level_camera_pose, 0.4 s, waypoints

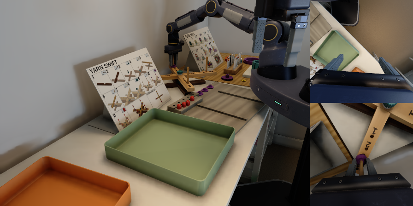R 105 444 1550, 0 100 0, -80 0 -60, 29. L 250 135 526, 0 100 0, 16 0 -99, 110. Base. Camera 540, -1 42 91, 100 3 0
R526611637500600500420500440029 L562534381500600500516500401110 B500500500

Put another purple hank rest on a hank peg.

R527592636
